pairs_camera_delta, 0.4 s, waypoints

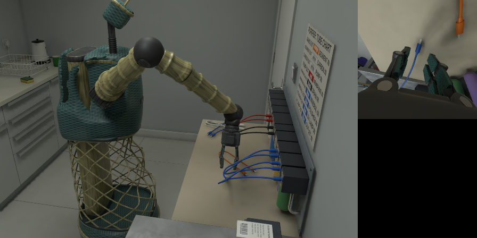R 220 204 1426, -10 99 -3, 98 9 -19, 44. Base. Camera 1688, 0 -91 -41

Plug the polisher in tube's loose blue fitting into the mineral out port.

position x=-1 y=+3 z=+0 rotation rx=+0.1 ry=+0.1 rz=+0.0 grip=-16 | base forward=+0 left=+0 turn_left=+0.0
